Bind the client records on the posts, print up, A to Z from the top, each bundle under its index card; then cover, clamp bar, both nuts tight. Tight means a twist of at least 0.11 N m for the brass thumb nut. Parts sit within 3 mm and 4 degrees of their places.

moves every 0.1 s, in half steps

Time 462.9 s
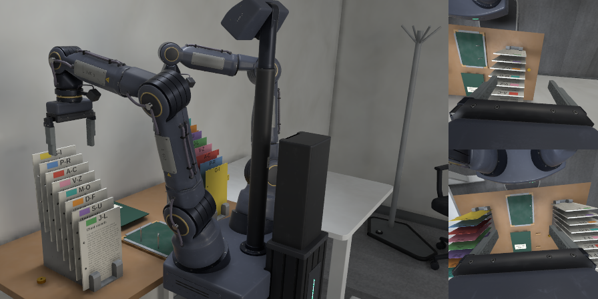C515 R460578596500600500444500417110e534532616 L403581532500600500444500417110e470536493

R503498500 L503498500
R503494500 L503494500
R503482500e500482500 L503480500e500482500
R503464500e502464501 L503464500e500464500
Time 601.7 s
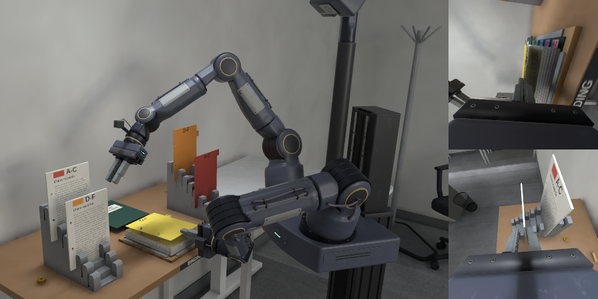C515 R419615567462571441417502556018e503531627 L471667592417505555504600497000e508612503

hold
hold
R499506492 L502508501
R493516485 L503518500
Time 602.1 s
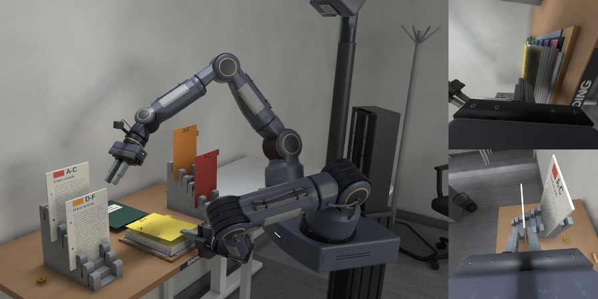C515 R418616566462571441417502556018e502532627 L471668593417505555504600497000e508612503

R487526476 L503514500
R487528474499502502500
R489524477
R493516485
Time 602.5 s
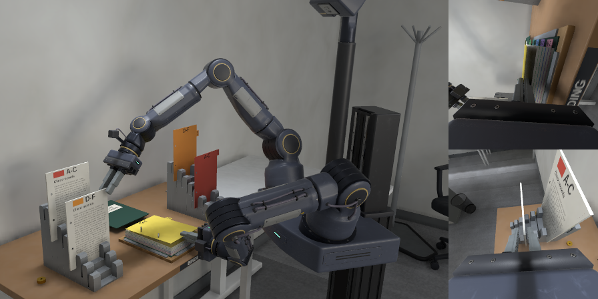C515 R415622561461571441417502556018e498536624 L471669592417505555504600497000e508613504

R497508493
R501500498
hold
R503498500502500501482 L503500500500500500514
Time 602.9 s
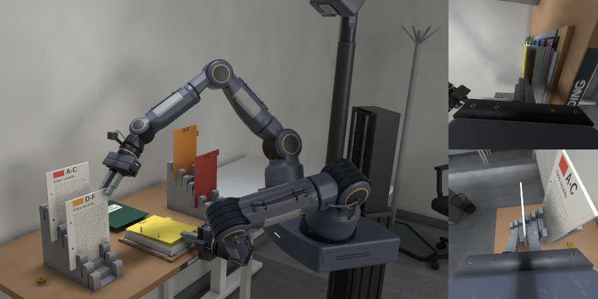C515 R415623560461570441417502556018e497537623 L471669592417505555504600497000e508613504

L503500500500500500507
R503498500500500500500
hold
hold
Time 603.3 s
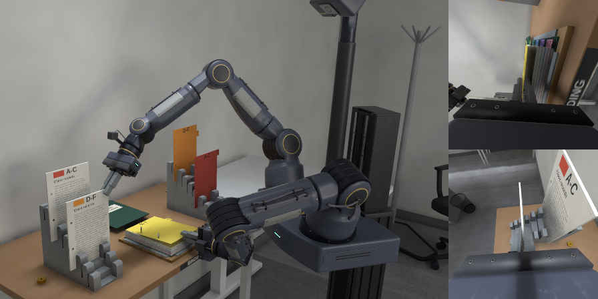C515 R415623560461571441417501556003e497537623 L471670592417505555505600497004e508613504

hold
R502496501
R502482501 L511498498
R505464503 L523496499
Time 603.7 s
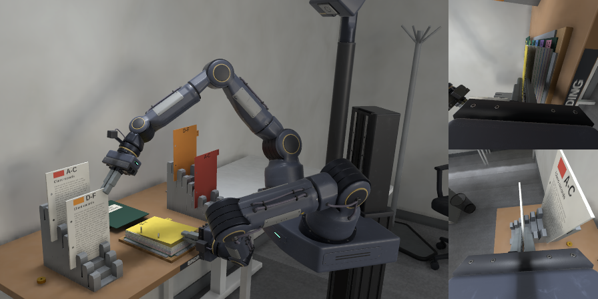C515 R415621561461571441417501556003e497537623 L473670592417505555505600497004e508614504

R518454520 L534496497500500503500e506514492
R533454543 L538492495502500504500
R547466565 L529476494508500513500
R556482579 L513460492515500523514
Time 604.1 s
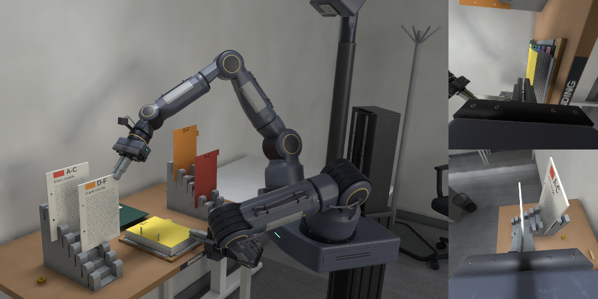C515 R422613571460571441418501557003e505530629 L479666591417497556498600501004e509616502

R562492586 L504454491519500528500
R563492584 L503452490521500530500
R563490587500500497500 L499452484521500530500
R560488582495500494500 L496452482521500530500
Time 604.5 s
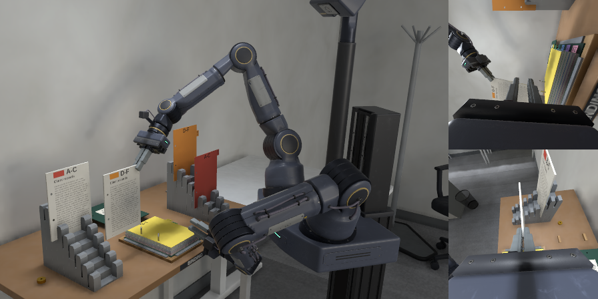C515 R434611588461571441418502557003e517524643 L479657589419475554479597514018e511620501

R549484569489500485500 L490452476521500530500
R536480550483498476500 L486454471519500528500
R523478533479498470500 L483454466519500528500
R514478522479500470500 L480454463519500528500
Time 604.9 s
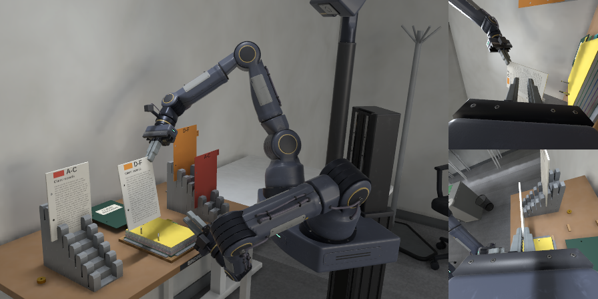C515 R442607600475568432420525554003e522523648 L475646582429448548457586529018e512621500

R512478518479500470500 L477454459519500528500
R513476516478500469500 L479454458519500528500
R513476516479500470500 L483464466515500523500
R512476518479500470500 L490476476511500515500
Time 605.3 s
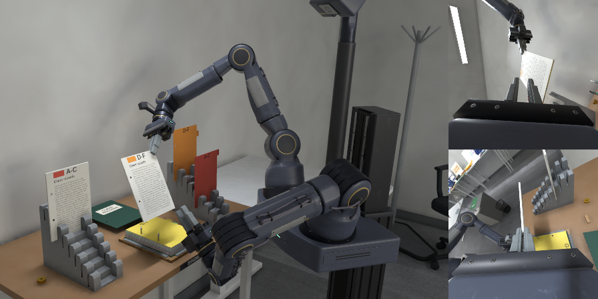C515 R444602604490561422428550548003e518525649 L470638574440431541443572539018e512621498

R513476519478500469500 L497486488506500509500
R512478518481500472500
R510482514485500477500
R507486507489500485500
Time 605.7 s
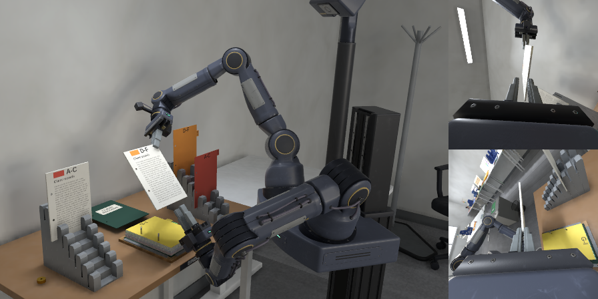C515 R446598608501551414440569541003e513528651 L470637574442429540441570540018e512621498

R505492503493500493500
hold
hold
L495490504
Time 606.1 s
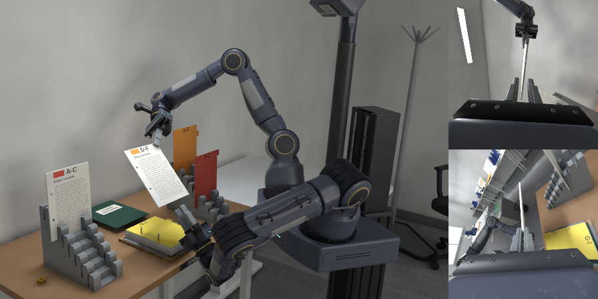C515 R446598608502550413441571539003e512529651 L470637574442429540441570540018e512621498

L487482508
L481474513500498500500
L480470515
L484474516
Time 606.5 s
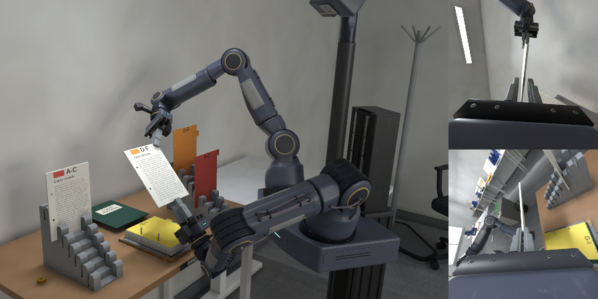C515 R446598608502550413441571540003e512529651 L465631577442429539441570539018e511618499

L490482510
L495490504
hold
hold
L504498498500500500482
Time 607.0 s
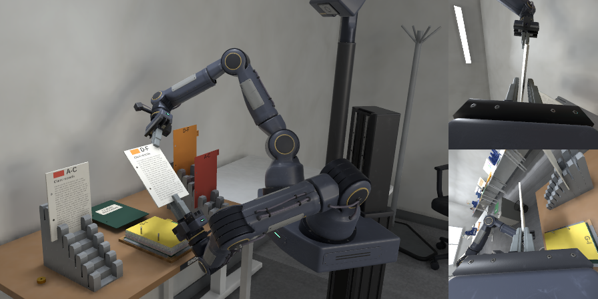C515 R446598608502550413441571540003e512529651 L464630578441429539441570539018e510617500

hold
hold
hold
hold
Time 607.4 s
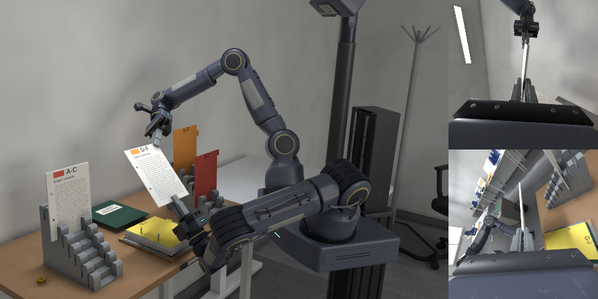C515 R446598608502550413441571539003e512529651 L464630578441429539441570539004e510617500

hold
R504498498500500500515
L503498500
hold
hold
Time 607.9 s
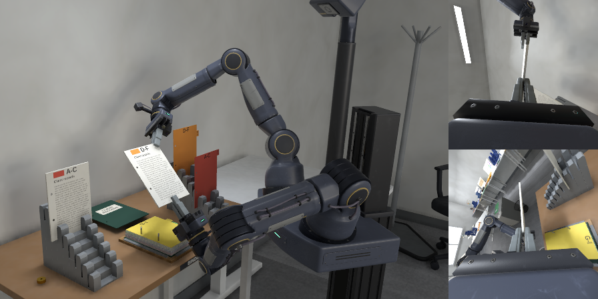C515 R446598608502550413442571540007e512529651 L464630578441429539441570539003e510617500

hold
hold
R503494507 L504500498500500500500
R502478538502500501500 L513516495497500498500
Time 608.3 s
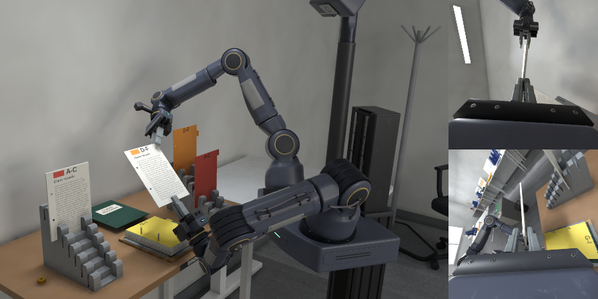C515 R446597609502550413441571539018e512529651 L464630578441430539441571539003e511617500

R504466567504500505500 L523532495493500490500
R514490549512500514500 L521538505487500481500
R521524512521498522500 L513536516481500474500e498484496
R524542490526496526500 L511534523479500470500
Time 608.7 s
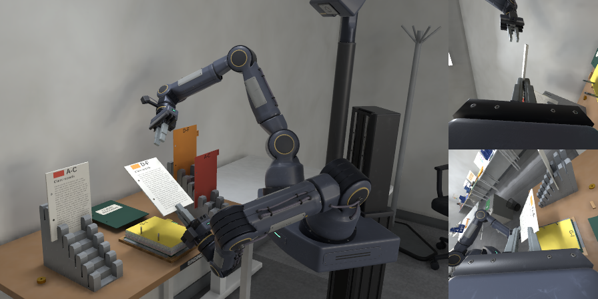C515 R448597618497557418435561545018e518526653 L467638579432442545451581532003e511616498

R524546487527498527500 L509534526479500468500
R524546487527498527500 L509536526480500469500
R524546487529498528500 L512538528480502469500
R523546489529498528500 L514540529479502470500
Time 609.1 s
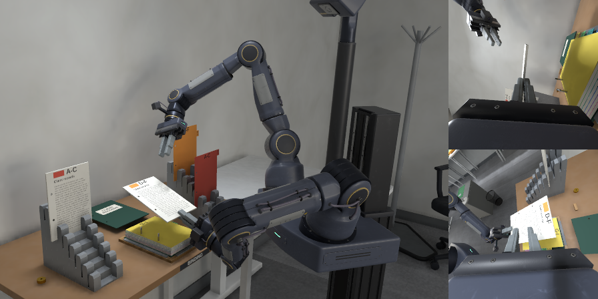C515 R453608615484572433423533554018e526522652 L469647586421471553476596516003e510612497

R523546489527498527500 L514546532478500469500
R523544489527496527500 L518554540479500468500
R523542489527496527500 L523560543480500469500
R517532493521498522500 L520550537485500477500
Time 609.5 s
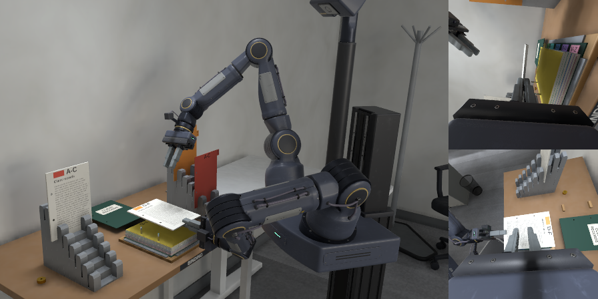C515 R457618613470579447418507556018e533520652 L473660594417498556499600501003e508610502

R512522494514500515500 L516536526489500485500
R507510497507500507500 L508518513494500491500
hold
R503498500
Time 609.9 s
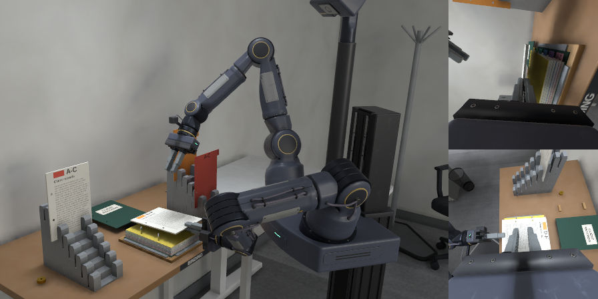C515 R458620613466580450417500556018e534519653 L474663597417506555505600497003e507611506

hold
R502494501500500500496 L501498498
R499476512499500502500 L497498493
R497452525495500504500 L492498487
R495426538491500506506 L490496483
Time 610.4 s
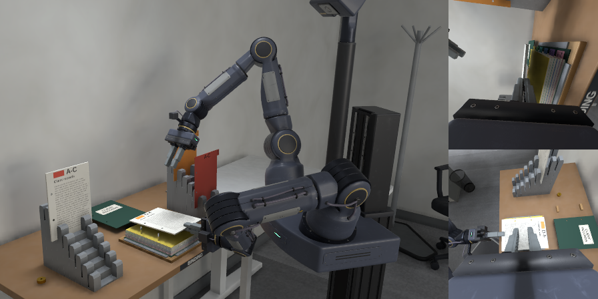C515 R457615615465579449417500556015e538519654 L473663595417506556505600497003e507610505

R492412549489500505500 L490496483
R491408557489500505500 L493496485
R490416562489500505500 L495498489
R489436573492500504500 L497500493
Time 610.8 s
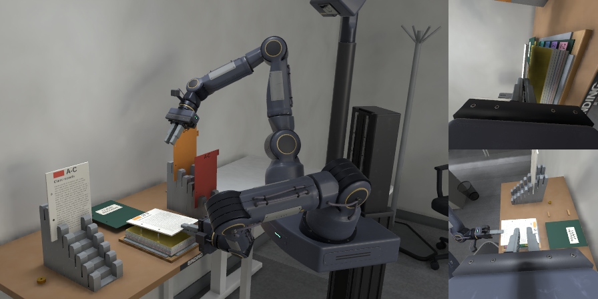C515 R455597627462573443417501556014e547518656 L471663593417506556505600497003e508608502

R489452588495500504500 L498502496500498500500
R491474599 L501506498
R493490603499500502500 L503508500
R501498606 L503508500
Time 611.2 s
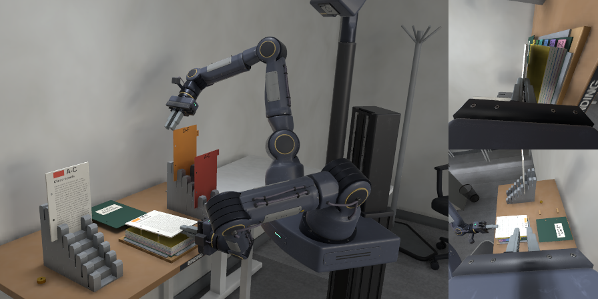C515 R453590648461571441417501556014e543519656 L471664592417506555505600497003e508609503

R511500601 L503508500
R528498601 L503506500
R543498595 L501504498
R555498591
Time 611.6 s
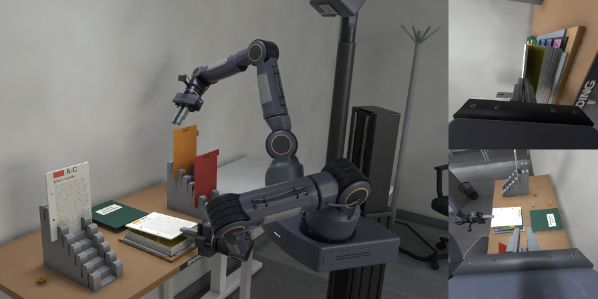C515 R458590671461571441417501556014e536520657 L471666592417506555505600497003e508611503

R559498586
R562500586
R561500583
R550498565
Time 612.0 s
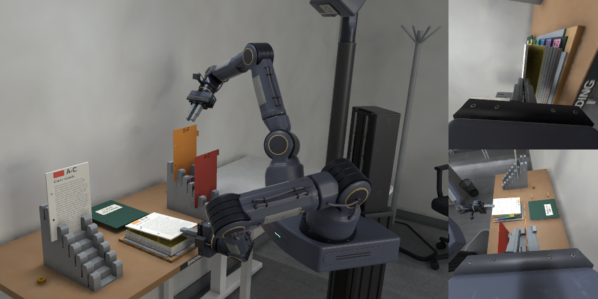C515 R470590689461571441417501556014e532523661 L471666592417506555505600497003e508611503

R536498546
R521498522
hold
hold
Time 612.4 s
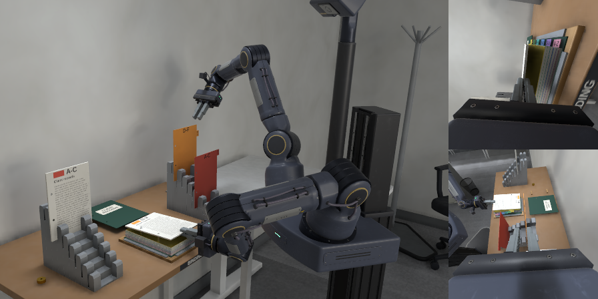C515 R474590696461571441417501556014e530525663 L471666592417506555505600497003e508611503

hold
R501510498 L503506500
R500524500 L503514500
R498536499 L503512500
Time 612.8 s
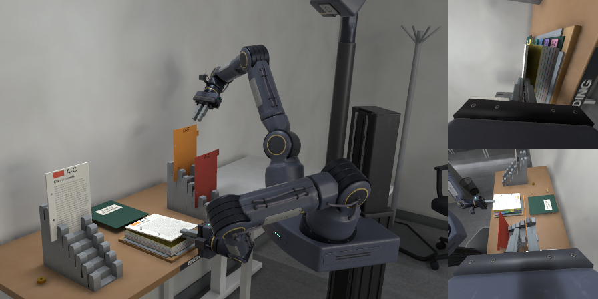C515 R474593696461571441417501556014e529526663 L471668592417506555505600497003e508612503

R498540499
R500532500500500503500
R501522498
R503510500
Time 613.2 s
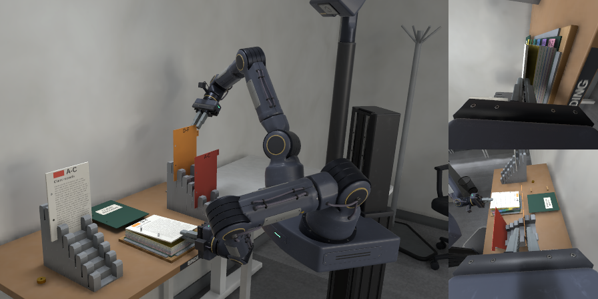C515 R473600696460570441417500556014e526527665 L471669592417506555505600497003e508612504

hold
hold
R502498497500500500486 L501498498500500503515
L501498498500500503506
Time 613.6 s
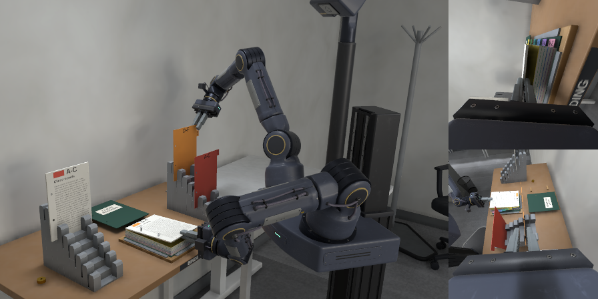C515 R473601696460570441417500556014e526528665 L471669592417506555505600497003e508613504

hold
L503498500
R503498500
hold
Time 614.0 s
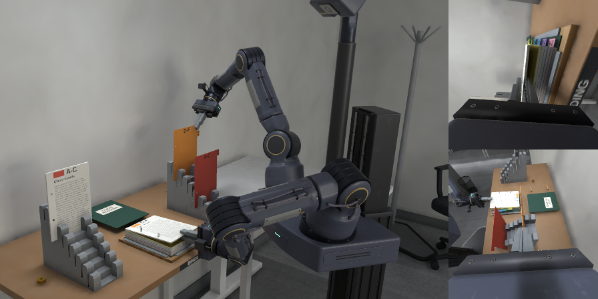C515 R473601696460570441417501556000e526528665 L471669592417505555504600497009e508613504

R503494500 L504498498
R503480500 L512498497
R501464496 L522496496
R491450479 L535496496
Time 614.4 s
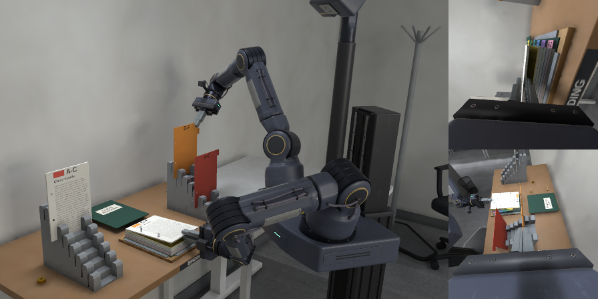C515 R473598696461570441417501556000e527527664 L472669592417505555504600497009e508613503

R476448458 L541492495503500502500
R459468434 L529476494510500514500
R446488417 L513462492515500523510
R440496408 L504456491519500528500
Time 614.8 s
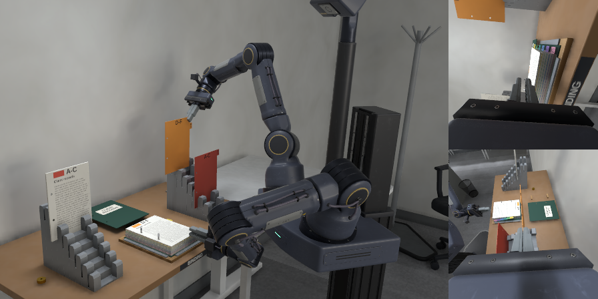C515 R465591683461571441417501556000e533522659 L479664591417494555495600503009e509616503

R441496407 L501454488521502530500
R450498405 L499454484519502528500
R459498399 L497452480519500528500
R476496392 L493452475521500530500
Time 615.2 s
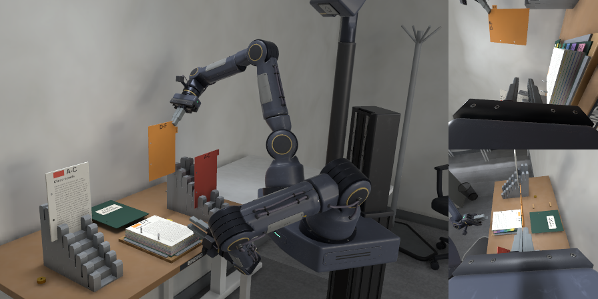C515 R453591662461570441417501556000e537520656 L478654588421469553475595517019e510619502

R493496392 L488454472521500530500
R506496389500500500500 L484454467520500531500
R509500391498500496500 L481456462519500528500
R507504397492500487500 L477456459519500528500
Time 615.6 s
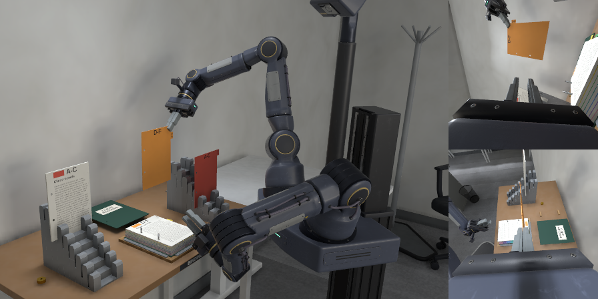C515 R452591639461571441417502556000e545518655 L474645581430446547455584530019e511620500

R500508404483500478500 L477458459519500528500
R493512427480500473500 L483468468514500522500e507510490
R491512447478498469500 L489476477511500515500e509512487
R490510459478498469500 L497486488
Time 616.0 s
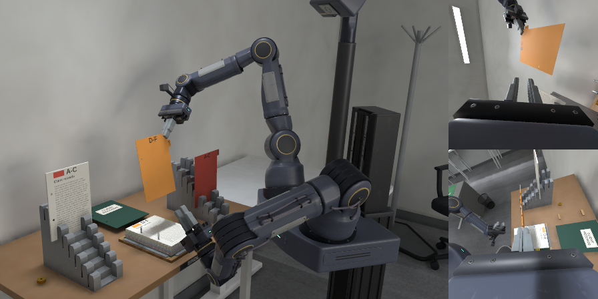C515 R451593622475568431420526554000e536520654 L470637574441430540442571539019e513621498

R490510463478500469500 L501496496
R490510463478500469500
R490510463478500469500
R488510462477500467500e431526483
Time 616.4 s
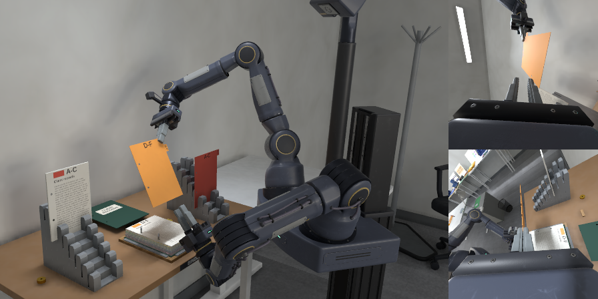C515 R448596615489562422428549549000e522524652 L470637573441429539441571540019e513622498

R488510465478500469500
R491508471483500476500
R496504482489500485500
R498500489493500493500
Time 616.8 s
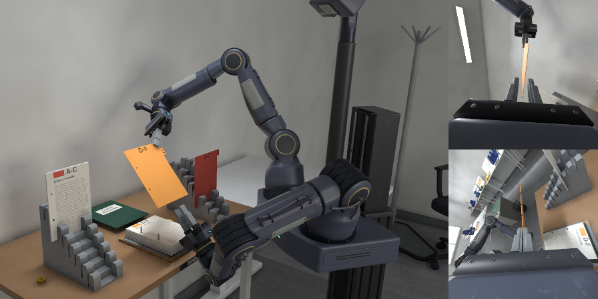C515 R446598608502550414441570540000e512528649 L470637574441429539442571540019e513622498

hold
hold
hold
L494490501
L485480507
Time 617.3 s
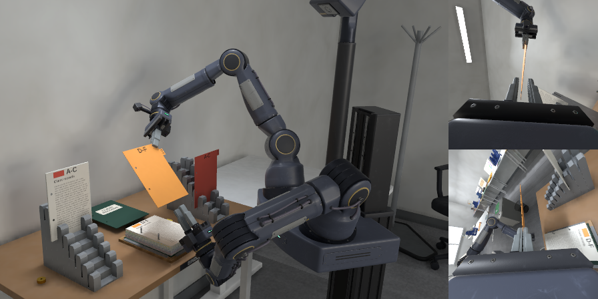C515 R445598608502549413441571539000e511529649 L469637574441429539442571540019e513621498

L479472512
L478468514
L482472512
L490482507
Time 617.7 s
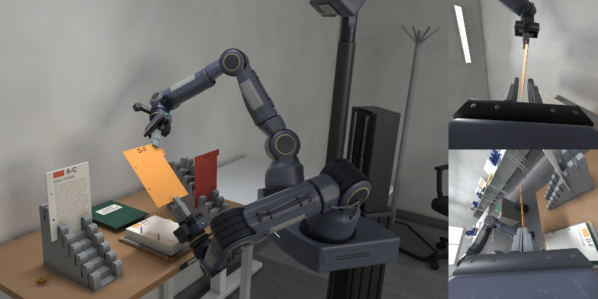C515 R445598608502549413441571539000e511529649 L464631576441429539441571540019e511618499

L496490502
hold
L501498498
L501498498499500502482
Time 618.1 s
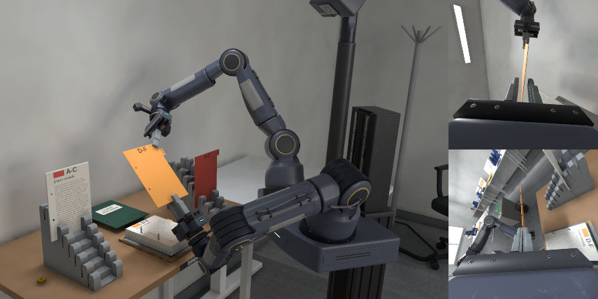C515 R445598608502549413441571539000e511529649 L463630577441429539441571540019e511617499

L503498500
hold
hold
hold
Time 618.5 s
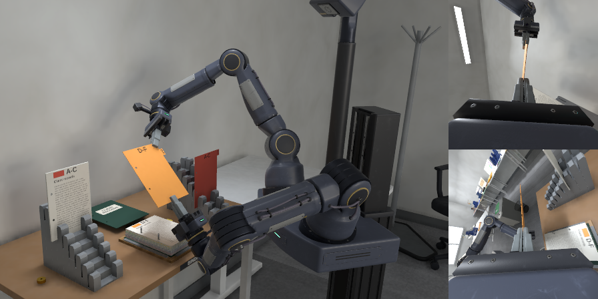C515 R445598608502549413442571539000e511529649 L463630577442429540441571539000e511617499

hold
R503498500500500500514
hold
hold
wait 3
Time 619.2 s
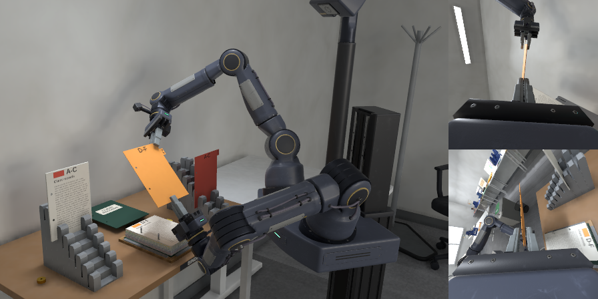C515 R445598608502549413442571539014e511529649 L464630577442429540441571539000e511617499

R503488520502500501500 L510508497500500497500
R504468557503500502500 L519526494496500492500
R509474563509500509500 L523536499490500486500
R517508532519498518500 L518538513483500478500
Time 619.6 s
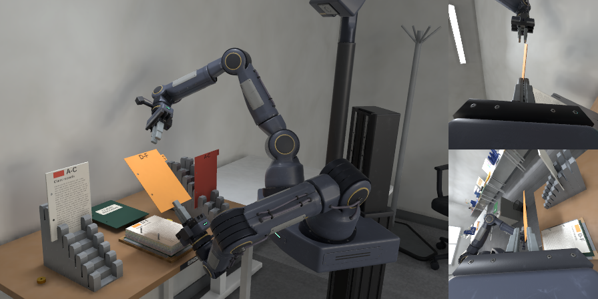C515 R446594617500552415440568541014e514528651 L466635577437434542446576537000e512618497

R524538497524498525500 L511536523479500470500
R526546487526498529500 L510536524479500468500
R525546489526498529500 L509536526479500468500
R523546489529496528500 L510538527478500469500
